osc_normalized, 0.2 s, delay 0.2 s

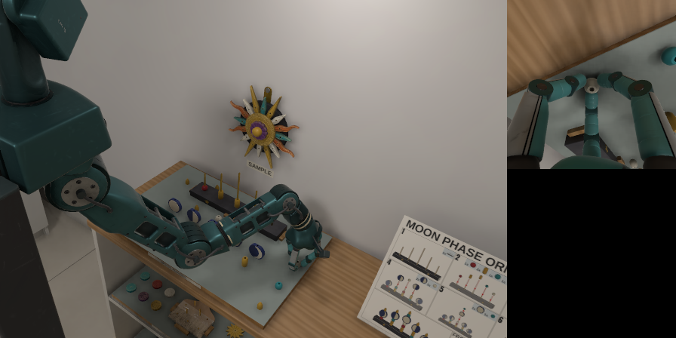R 518 -305 35, 0 0 -100, -51 86 0, 18, tips 0 -17 153, 15 9 153, -14 8 153. Base. Camera -302 -552 952, 72 37 -58, 50 -86 8

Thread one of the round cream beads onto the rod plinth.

[0.057, 0.085, 0.133, 0.000, 0.000, 0.000, 1.00, 0.000, 0.007, -0.002, -0.010, -0.008, -0.004, 0.010, -0.008, -0.009, 0.000, 0.000, 0.000]
